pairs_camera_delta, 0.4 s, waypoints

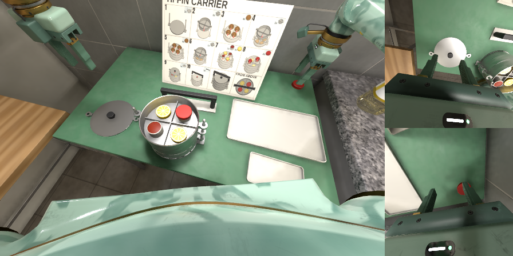R 427 -210 509, 0 47 88, 29 -85 45, 64. L -321 -188 369, 0 46 89, 96 25 -13, 52. Base. Camera 436, 0 -46 -89

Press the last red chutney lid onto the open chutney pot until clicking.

R: position x=+55 y=-1 z=+54 rotation rx=+0.5 ry=+0.2 rz=-0.3 | L: position x=+0 y=+0 z=+0 | base forward=+0 left=+0 turn_left=+0.0
